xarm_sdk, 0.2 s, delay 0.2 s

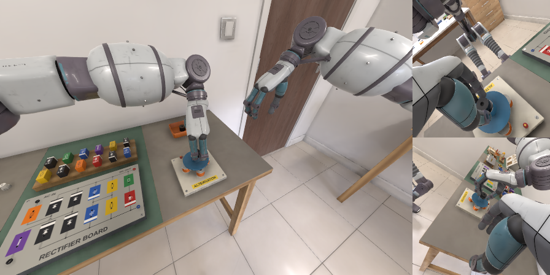R 618 -393 181, 0 0 -100, -2 100 0, 60, tips 21 18 153, 30 98 155, 5 99 154. L 590 -117 95, 1 1 -100, 99 -12 1, 26, tips 22 -33 153, 30 -80 154, 6 -79 153. Base. Head -20 39. Camera 255 -31 431, 73 -27 -63, -35 -94 0
right.set_servo_cartesian([618.4, -393.4, 180.9, -180.0, 0.0, -178.6])
right.set_gripper_position(430)
right.move_thumb(21.4, 17.7, 153.0)
right.move_index(30.1, 98.0, 154.7)
right.move_middle(5.3, 98.6, 154.0)
left.set_servo_cartesian([589.5, -116.8, 94.9, 179.4, -0.6, 83.3])
left.set_gripper_position(188)
left.move_thumb(22.2, -32.8, 153.3)
left.move_index(29.9, -80.1, 153.7)
left.move_middle(6.3, -78.8, 152.9)
base.move(0.0, 0.0, 0.0)
head.move(-20.3, 38.8)

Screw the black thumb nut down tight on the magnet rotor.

right.set_servo_cartesian([618.7, -392.4, 181.4, -179.9, 0.0, -178.6])
right.set_gripper_position(429)
right.move_thumb(21.0, 17.7, 153.0)
right.move_index(30.1, 97.8, 154.7)
right.move_middle(5.4, 98.7, 153.9)
left.set_servo_cartesian([592.4, -114.7, 94.8, 179.8, 0.0, 134.6])
left.set_gripper_position(227)
left.move_thumb(22.2, -29.8, 152.3)
left.move_index(29.9, -82.9, 154.0)
left.move_middle(6.3, -83.3, 153.3)
